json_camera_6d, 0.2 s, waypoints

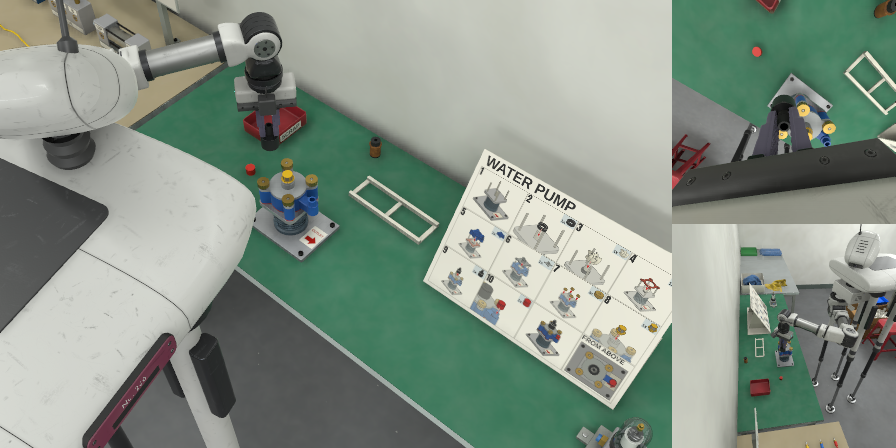R -132 -188 1478, -1 62 78, 99 -10 9, 15. Base. Camera 1250, -1 -62 -78
{"arm": {"position": [-0.132, -0.188, 1.478], "rotation": [-0.138, -0.776, 0.615, 0.990, -0.105, 0.091], "gripper": 0.015}, "base": [0.000, 0.000, 0.000]}

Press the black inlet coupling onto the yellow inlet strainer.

{"arm": {"position": [-0.106, -0.149, 1.440], "rotation": [-0.137, -0.771, 0.622, 0.991, -0.106, 0.088], "gripper": 0.008}, "base": [0.000, 0.000, 0.000]}
